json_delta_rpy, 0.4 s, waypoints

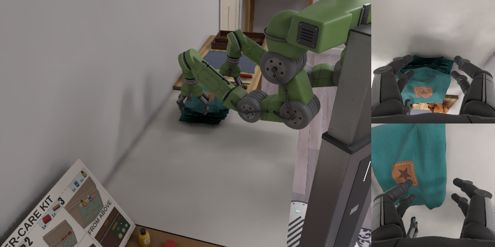R 491 90 126, 13 13 -98, -69 -70 -18, 81, tips 18 -49 147, 18 48 147, -18 49 147, -18 -48 146. L 475 280 114, 13 -12 -98, 70 71 0, 83, tips 18 50 147, 18 -49 146, -18 -50 147, -18 49 147. Base. Camera -579 984 916, 70 -43 -57, -56 -83 -5

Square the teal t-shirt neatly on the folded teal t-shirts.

{"right": {"position": {"x": 0.2, "y": -0.3, "z": -0.1}, "rotation": {"roll": 0.3, "pitch": -0.3, "yaw": 0.0}, "thumb": {"thumb_x": 0.0, "thumb_y": -0.1, "thumb_z": 0.0}, "index": {"index_x": 0.0, "index_y": -0.2, "index_z": -0.3}, "middle": {"middle_x": 0.0, "middle_y": -0.8, "middle_z": -0.3}, "ring": {"ring_x": 0.0, "ring_y": -0.6, "ring_z": 0.4}}, "left": {"position": {"x": -19.2, "y": -0.9, "z": -23.5}, "rotation": {"roll": -2.7, "pitch": -2.4, "yaw": 0.0}, "grip": 0.76, "thumb": {"thumb_x": 0.0, "thumb_y": 5.8, "thumb_z": 0.0}, "index": {"index_x": 0.0, "index_y": -5.5, "index_z": 0.0}, "middle": {"middle_x": 0.0, "middle_y": -5.8, "middle_z": 0.0}, "ring": {"ring_x": 0.0, "ring_y": 5.5, "ring_z": 0.0}}, "base": {"forward": -0.1, "left": 0.0, "turn_left": 0.0}}
